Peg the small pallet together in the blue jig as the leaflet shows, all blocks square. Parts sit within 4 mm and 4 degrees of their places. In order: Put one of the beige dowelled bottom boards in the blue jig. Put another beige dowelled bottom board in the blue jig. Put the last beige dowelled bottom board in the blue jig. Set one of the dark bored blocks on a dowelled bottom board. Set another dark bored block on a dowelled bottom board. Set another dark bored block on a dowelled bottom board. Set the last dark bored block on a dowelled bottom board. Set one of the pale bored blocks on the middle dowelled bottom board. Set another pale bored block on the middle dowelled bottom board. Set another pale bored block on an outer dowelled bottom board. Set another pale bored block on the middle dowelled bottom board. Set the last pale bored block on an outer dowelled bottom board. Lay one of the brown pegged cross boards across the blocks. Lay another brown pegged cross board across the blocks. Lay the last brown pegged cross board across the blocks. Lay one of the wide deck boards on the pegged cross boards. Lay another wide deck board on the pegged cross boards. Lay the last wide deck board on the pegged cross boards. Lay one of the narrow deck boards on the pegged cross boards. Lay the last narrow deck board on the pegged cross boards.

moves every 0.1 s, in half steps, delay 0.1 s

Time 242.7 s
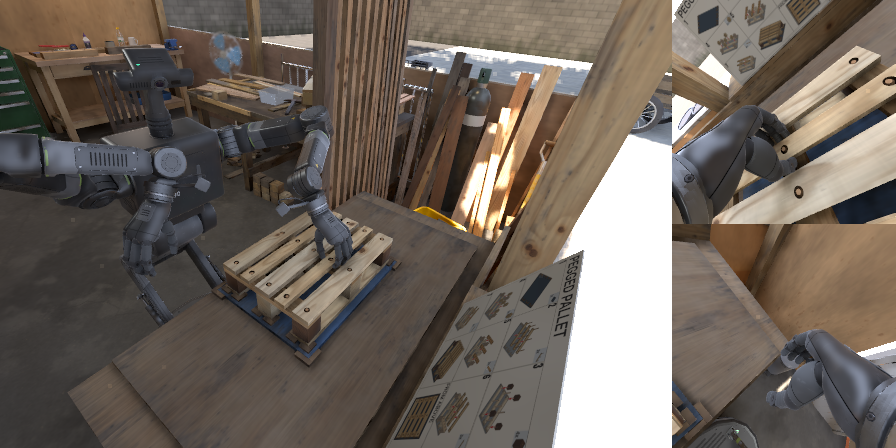C535 R406627391500600500473500404062t515508625i521585626m504585626r488585622l473588609e350559374 L503647419501600500421500561033t515477624i521428625m504429625r487429622l472431609e488584513

L502450507t500506500i500496500m500495500r500495500l500492500
L507432513t500504500i500498500m500498500r500497499l500494500e490466513
L515412522t500507500i500494500m500494500r501493499l500493500
L519402528502500501500t500511500i500489500m500489500r501489500l500489500
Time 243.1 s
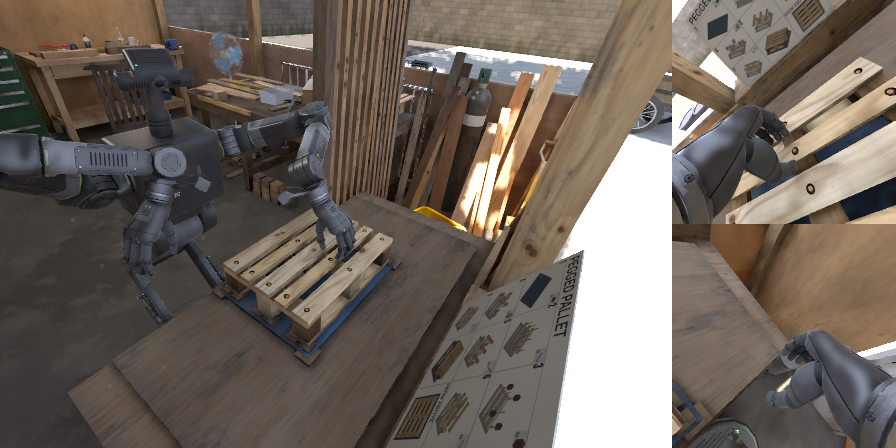C535 R406627391500600500473500404062t515508625i521585626m504585626r488585622l473588609e350559374 L504637420500600500421500561042t515481624i521425625m504424625r487424622l472423609e488581514

L520406529t500515500i500485500m500485500r500485500l501488500
L519418528t500512500i500489500r500489500l501490499
L515440522i500494500
L510460516l499497499
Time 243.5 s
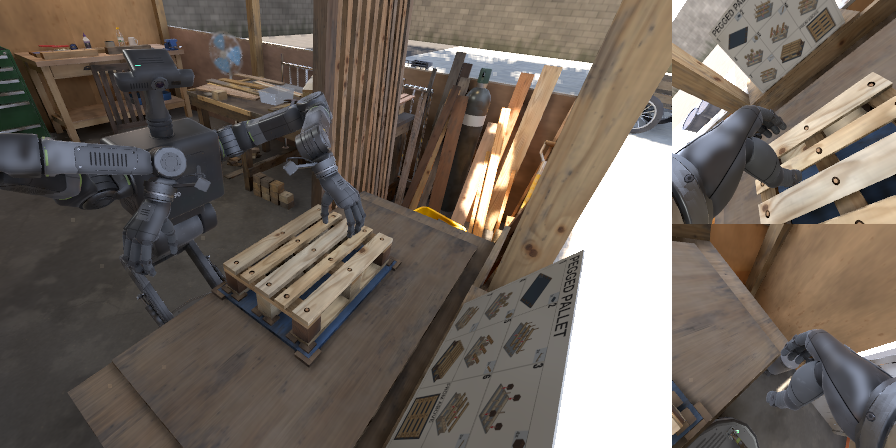C535 R406627391500600500473500404062t515508625i521585626m504585626r488585622l473588609e350559374 L508620426500600500421499561073t515497624i521409626m504409625r488408622l473409608e486575520

L505480509
hold
Ll500499500
hold
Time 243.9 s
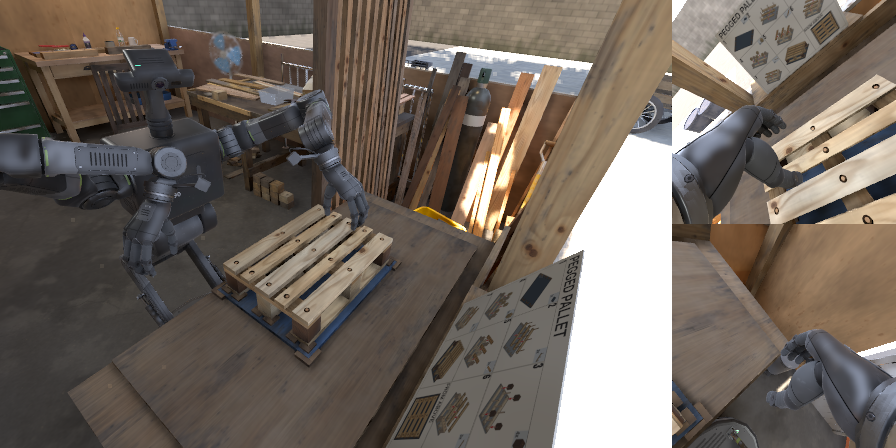C535 R406627391500600500473500404062t515508625i521585626m504585626r488585622l473588609e350559374 L509617427500600501421499561075t515498624i521408626m504409625r488408622l472406608e485574521

hold
hold
hold
hold
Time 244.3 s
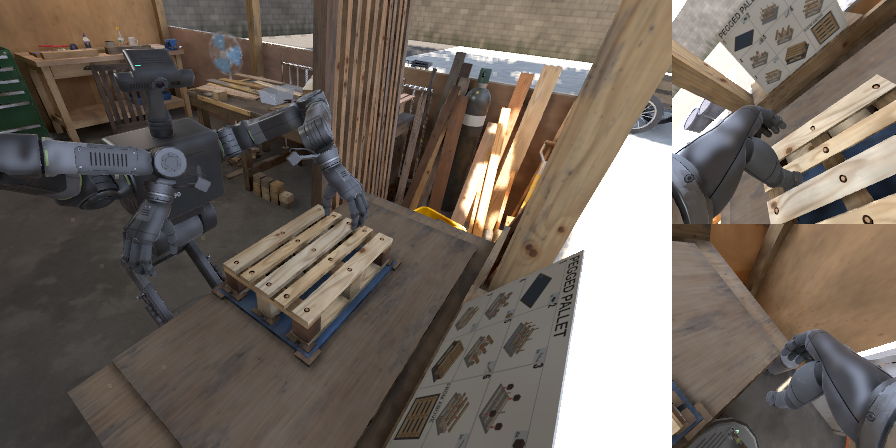C535 R406627391500600500473500404062t515508625i521585626m504585626r488585622l473588609e350559374 L509617427500600501421499561075t515498624i521408626m504409625r488408622l472407608e485574521

hold
hold
hold
hold
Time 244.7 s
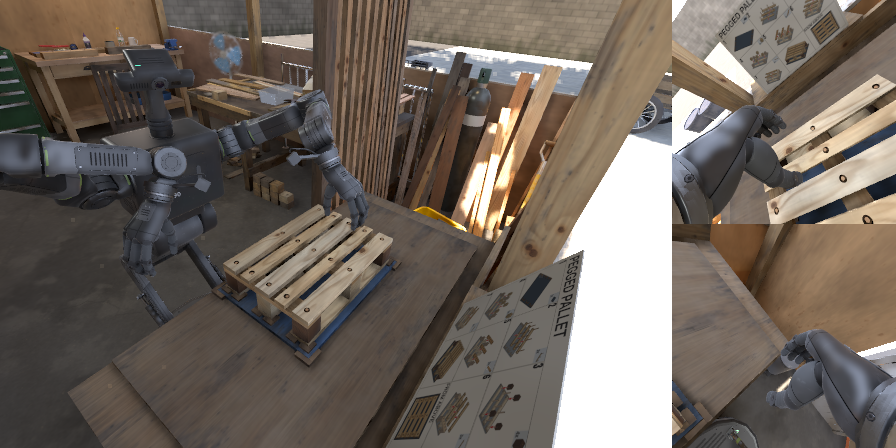C535 R406627391500600500473500404062t515508625i521585626m504585626r488585622l473588609e350559374 L509617427500600501421499561075t515498624i521408626m504409625r488408622l472407608e485574521

done
